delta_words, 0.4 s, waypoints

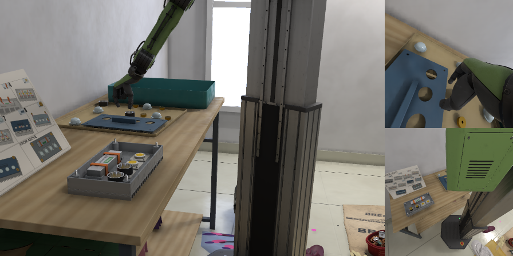R -279 388 1629, 2 100 1, -87 1 50, 29, tips 15 16 125, 14 77 125, 7 44 74, -10 40 66. Base. Camera 461, 0 28 96, 100 -2 0

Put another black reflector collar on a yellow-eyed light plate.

R right 14 down 17 away 62 tipnear 1 cw 11 tipleft 2 close 1t500500500i500500500m500500500r500500500 B500500500
